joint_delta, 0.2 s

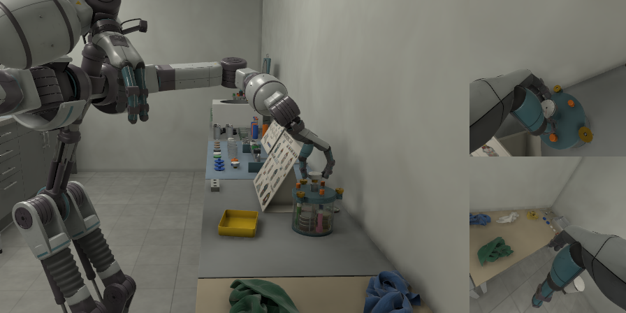R joints 126 81 -72 139 80 -115 90, 459 -385 1299, -1 0 -100, 75 -67 -1, 119, tips 21 -14 152, 30 130 154, 6 130 155. L joints 117 46 -110 100 54 -73 94, 804 256 1012, 1 -1 -100, -86 -51 0, 56, tips 21 -20 153, 34 -96 155, 9 -96 154. Torso joints 504. Base. Camera 953 -1176 1417, -29 93 -24, 95 30 1

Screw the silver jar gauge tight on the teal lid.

R497500498500498502501500t500500500i500500500m500500500 L478428522434553316731498t500500500i500501500m500501500 T501 B500500500
